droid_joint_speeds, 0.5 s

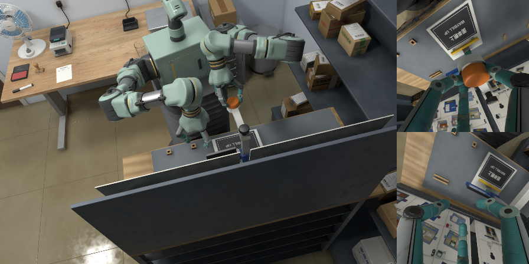R joints 119 23 -87 76 -119 139 111, 508 -123 1238, 1 1 -100, 26 96 2, 58, tips 0 -37 146, 32 18 147, -32 18 147. L joints 109 20 -66 134 -135 137 141, 367 51 1171, 47 -6 -88, 19 98 3, 27, tips 0 54 146, 3 -2 145, -6 -2 145. Torso joints 377. Base. Camera 1103 -262 2137, -56 13 -82, 40 91 -12

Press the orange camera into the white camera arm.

[0.00, 0.00, 0.00, 0.01, 0.00, 0.00, 0.01, 0.59, 0.000, 0.000, 0.000, 0.000, 0.000, 0.000, 0.000, 0.000, 0.000, 0.03, 0.01, 0.03, -0.11, 0.09, 0.00, -0.10, 0.73, 0.000, 0.000, 0.000, 0.000, 0.000, 0.000, 0.000, 0.000, 0.000, 0.000, 0.000, 0.000, 0.000]
